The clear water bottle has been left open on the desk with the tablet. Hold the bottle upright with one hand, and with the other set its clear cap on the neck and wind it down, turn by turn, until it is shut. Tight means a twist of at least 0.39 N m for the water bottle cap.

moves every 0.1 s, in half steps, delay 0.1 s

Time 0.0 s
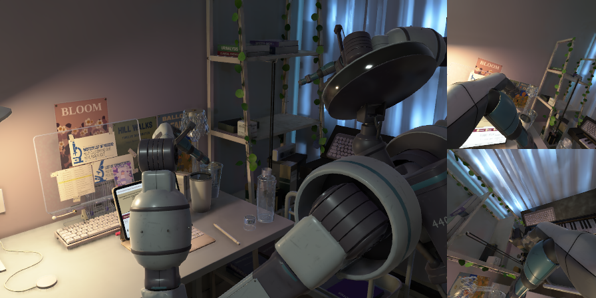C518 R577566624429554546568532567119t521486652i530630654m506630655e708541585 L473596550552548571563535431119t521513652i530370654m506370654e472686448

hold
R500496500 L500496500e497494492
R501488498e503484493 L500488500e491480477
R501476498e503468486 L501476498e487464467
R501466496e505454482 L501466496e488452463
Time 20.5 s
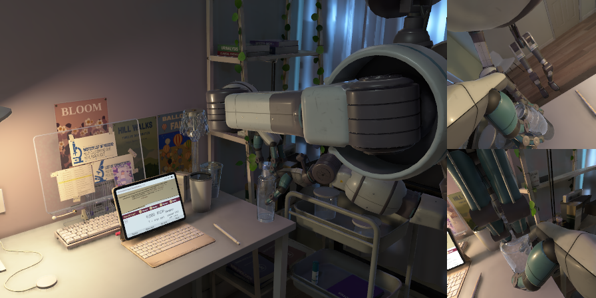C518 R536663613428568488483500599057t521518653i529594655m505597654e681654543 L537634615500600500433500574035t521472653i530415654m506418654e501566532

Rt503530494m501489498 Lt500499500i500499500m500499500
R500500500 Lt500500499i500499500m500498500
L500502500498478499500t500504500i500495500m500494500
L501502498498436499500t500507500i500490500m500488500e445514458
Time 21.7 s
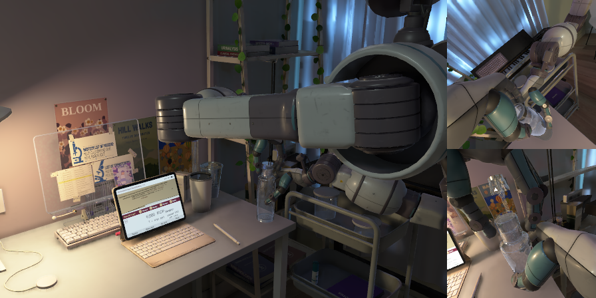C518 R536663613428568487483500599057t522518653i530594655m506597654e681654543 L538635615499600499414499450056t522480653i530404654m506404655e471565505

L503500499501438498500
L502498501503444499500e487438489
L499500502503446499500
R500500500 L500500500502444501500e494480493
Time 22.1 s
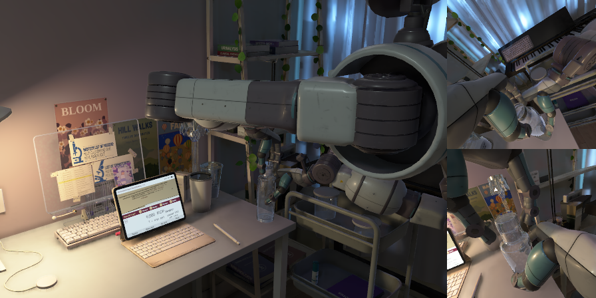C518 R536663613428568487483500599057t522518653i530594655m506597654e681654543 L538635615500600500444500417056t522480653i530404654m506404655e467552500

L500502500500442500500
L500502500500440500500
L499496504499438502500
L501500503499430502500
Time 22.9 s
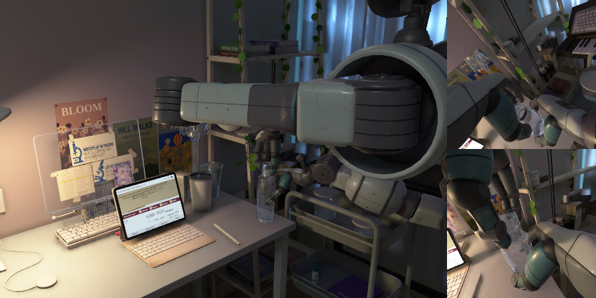C518 R536663613428568488483500599057t522518653i530594655m506597654e681654543 L537634615501600501540500408056t522480653i530404654m506404655e470555505

L502502501497392503500e575526578
L500500500497390503500
L500502500497390503500e586540571
L501502498496410505500t500497500i500503500m500503500
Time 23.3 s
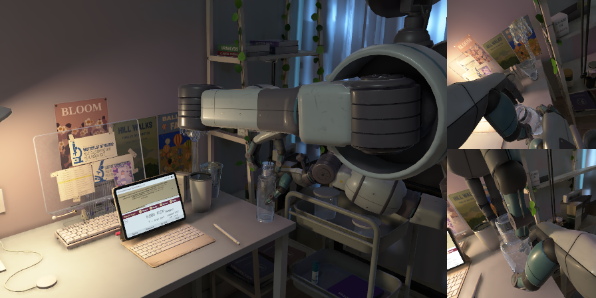C518 R536663613428568488483500599057t522518653i530594655m506597654e681654543 L537634616502600501593499463056t522480653i530404654m506404655e483562518

L503500499496450505500t500495500i500505500m500505500
Lm500505500
L499500497497498501500t500496500i500505500m500505500
R498500499 Lt500497500i500505500m500505500
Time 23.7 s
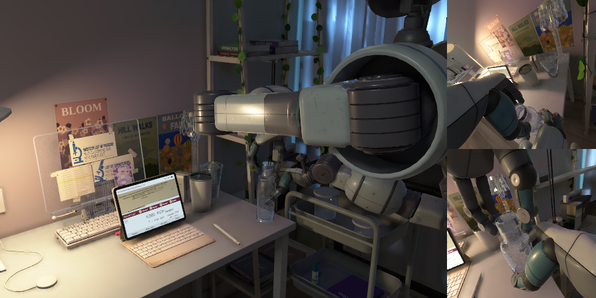C518 R536663613428568488483500599057t522518653i530594655m506597654e681654543 L537635616500600501600500494047t522476653i530409654m506409655e493567526

Lt500497500m500505500
R500500500 Lt499497500i500505500m500505500
L502500501t499496500i500504500m500505500
Lt500501500i500505500m500505500
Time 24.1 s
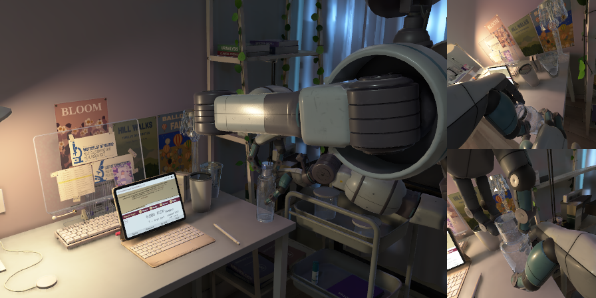C518 R536664613428568488483500599057t522518653i530594655m506597654e681654543 L537635616500600500600500494038t522473653i529414655m506415655e493567526

Lt500501500i500501500m500501500
Lt501488498i500507499m500503499
L500502500500516500500t502472494i500514496m500506497
L502502501500548500500t503462489i500522493m500511496e464476476
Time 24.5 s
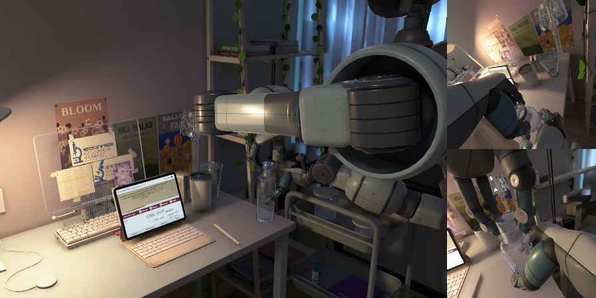C518 R536663613428568488483500599057t522518653i530594655m506597654e681654543 L537635616500600500600500493035t522472653i530416655m506417655e493566526

L500500500501576498500t503465489m500511496
L500500500501588498500t503465488i499525492m501514495e434464449
L500500500501590498500
L500502500501588498500e436472439
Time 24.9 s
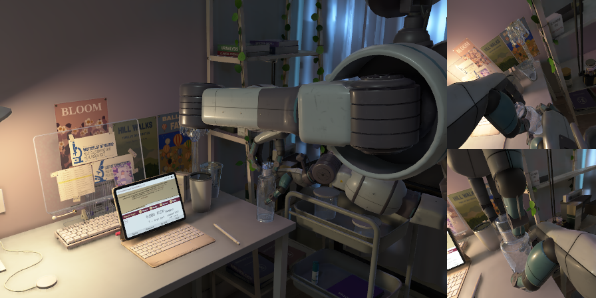C518 R536664613428568487483500599057t523519653i530595655m506597654e681654543 L537635616499600499582500443032t522470653i530416655m506417654e484561519

L500502500501588496500
L500502500501590496500e444480438
L499502497503586497500
L498502499503578497500e463482456
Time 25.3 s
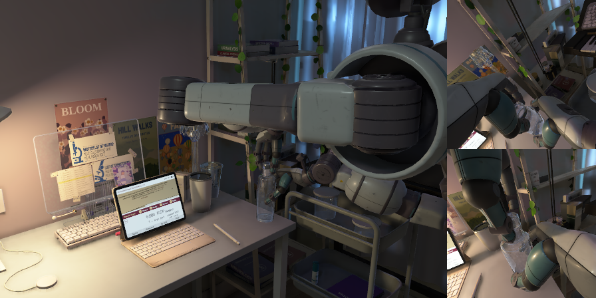C518 R536663613428568487483500599057t523519653i530595655m506597654e681654543 L538635616499600499533499405032t522470653i529416655m506417654e472556508

Rt500529494 L500502500501570496500
L500502500501568496500
L500502500501566496500e490476486
L500502500501560498500e499464497
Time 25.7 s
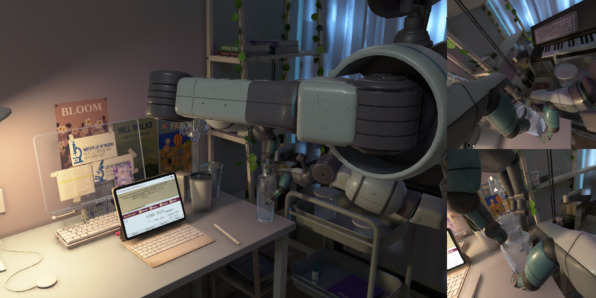C518 R536663613428568488483500599057t522519653i530595655m506597654e681654543 L538635615499600499482499402032t522470653i529416655m506417654e467552501

L499502502501556498500t501465489
L499502502501556496500
L499500502501554496500
L499502502501556496500
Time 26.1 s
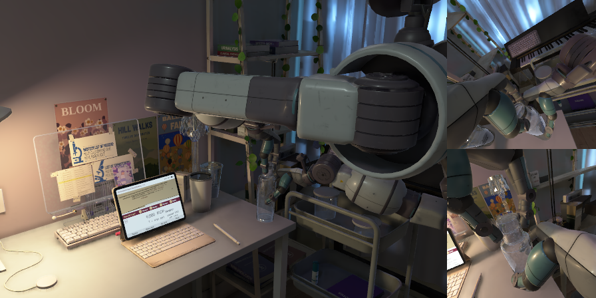C518 R536663613428568488483500599057t522519653i530595655m506597655e681654543 L538635615499600500445499417032t522470653i529416655m506417654e467548501

L500500500501560496500
L500500500501564496500
L502500501501566498500
L502500501501568498500
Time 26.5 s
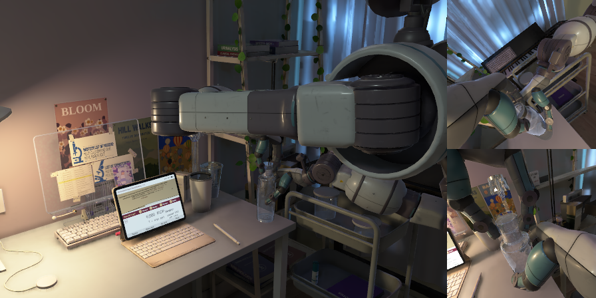C518 R536663613428568488483500599057t521519653i530595655m506597655e681654543 L537635615500600500415500447032t522470653i529416655m506417655e469561502

L502500501501568498500e543530544
L502500501501568498500
L502500501499568497500
L502502501499568497500e557506558
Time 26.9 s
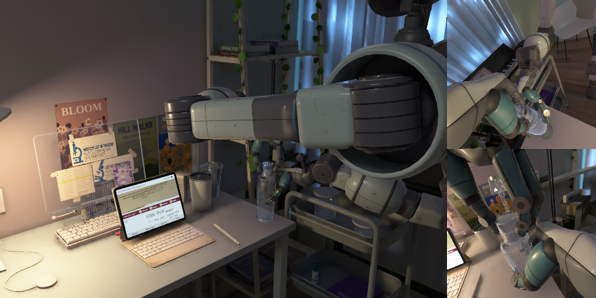C518 R536663613428568488483500599057t521519653i530595655m506597655e681654543 L537635615499600501400499492032t522470653i529416655m506417655e477567510

L504500501499568497500
L502500501501568498500
L503500499498568499500e565492555
L503500499498568499500t499465488
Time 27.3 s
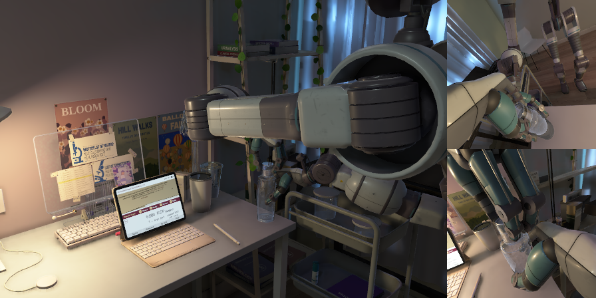C518 R536664613428568488483500599057t522518653i529595655m506597654e681654543 L537635615500600501408500539032t523470653i529416655m506418655e488568521

L504500501498568499500
L502500501498556499500e555488540
L503500499498532499500t494465489m501511496
hold
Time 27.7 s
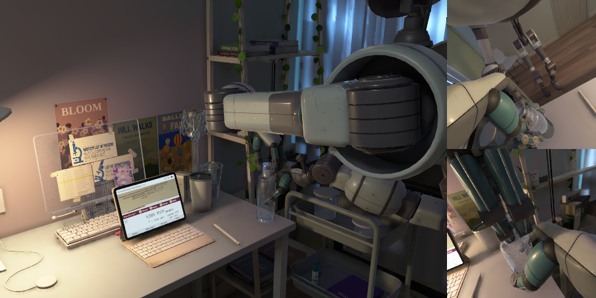C518 R536664613428568489484500599056t524518653i529594654m506596654e680654542 L537635615500600501431500572031t529469653i528416655m506420654e500566531

Lt490465488i501526491
hold
Rt498517498i500491499m501495500 L501502498498502499500t495481495i501515496m501506498
Rt500502500i500499500m500499500 L501502498500496500500t500498500i500501500m500501500
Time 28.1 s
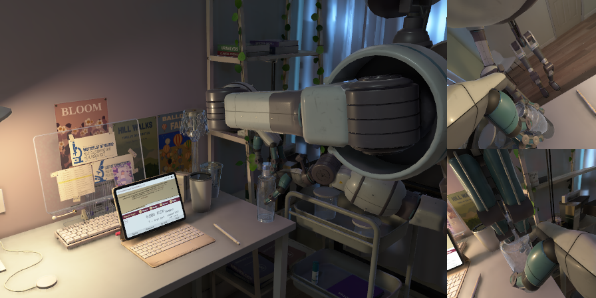C518 R536664613428568489485500599056t524518653i529593654m506596654e680655542 L537635615500600500432500573031t529469653i529416655m506420655e501565532

Rt500499500i500501500m500501500 L501502498500490500500t500501500i499499500m500499500
L499500497498488499500
R499498502500496500500t501500500i500501500m500501500 L500502500498488499500t499500500i500499500m500499500
Rt501500500i500501500m500501500 L501500503500488500500t499500500m500499500
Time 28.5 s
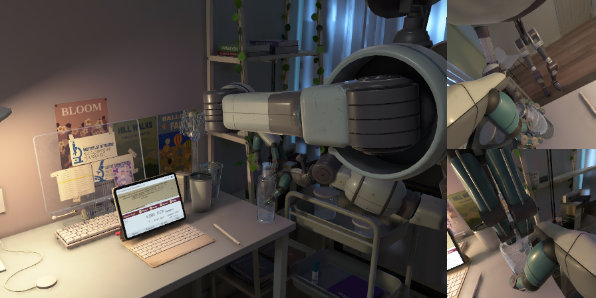C518 R536664613428568488483500599061t524515653i529595654m506597654e680654542 L537635614500600500426500568035t529472653i528414655m505418655e499566530

Rt501497500i500505500m500505500 L502494501503490499500t500504500i500496500m500495500
Rt499494499i500509500m500508500 L501482498508494501500t496507499i500492499m500488499
R506498500t498492499i500512500m500511500 L498466493514498503500t494510499i501490499m500486499e459472474
R521490502t498491500i501512500m500511500 L499448487521500506500t494510500i501490500m500488500e445460464
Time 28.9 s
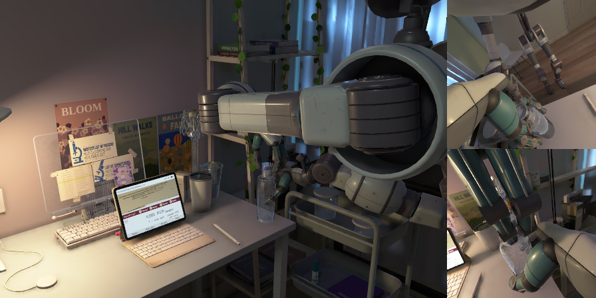C518 R536663614428568487482500598071t524511653i529601655m505603654e681654544 L537633615499600504423497563047t527477653i528408655m505410654e496566528

R539478504t498491500i501511500m500511500 L502440479524500505500t496509500i501491500m500490500e436460454
R557466509t499490500i500511500m500511500 L504438472526500506500t498509500i501491500m500490500e435462447
R567458510t499491500i500510500m500510500 L505444464526500506500t499505500e434466443
R568450513m500505500 L505444459526500506500e436466439
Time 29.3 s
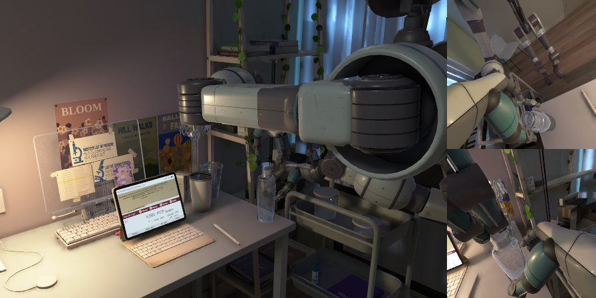C518 R545658615428568487483500598097t522499653i530616655m505617654e688650545 L538621611494598521423482561071t522488653i530396655m505396654e484558519

R562454511 L504456455522500504500e443476442
R551458511 L504466456520500503500e452480445
R540466509 L504476463516500502500
R528474506 L502484473513500501500
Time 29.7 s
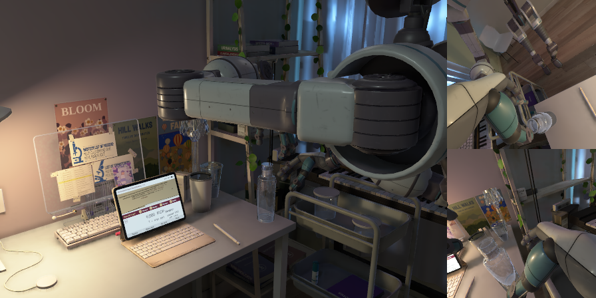C518 R557649617428568487482500598106t521495653i530621655m505621654e701642547 L539612602490592537424469557075t522490653i530394654m505394654e472552507

R518486503 L501492481506500500500
R507492503
hold
hold
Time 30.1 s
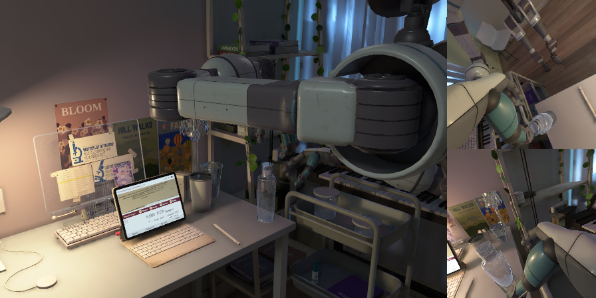C518 R561646618428568487482500598106t521495653i530621655m505621654e705639549 L539610599489590541424466555075t522490653i530394654m505394654e468550502

R500502500
hold
hold
hold
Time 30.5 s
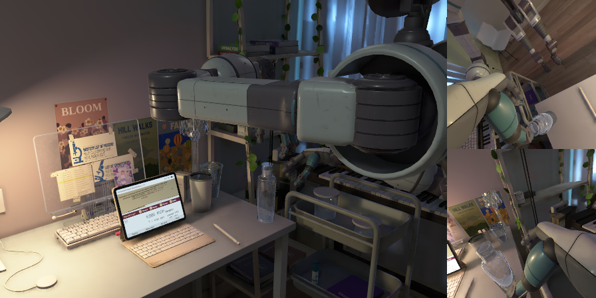C518 R561646618428568487482500598106t521495653i530621655m505621654e705639549 L539611599490591541424466556075t522490653i530394654m505394654e468550502

hold
hold
hold
hold
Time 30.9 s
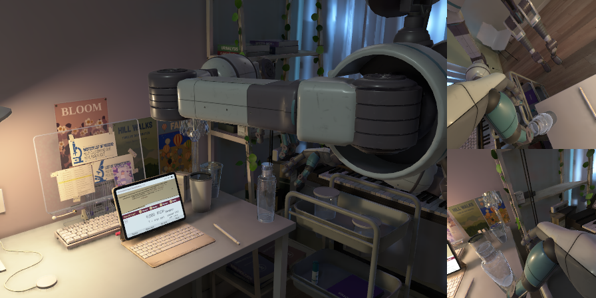C518 R561646618428568487482500598106t521495653i530621655m505621654e705639549 L539611599490591541424466556075t522490653i530394654m505394654e468550502

done
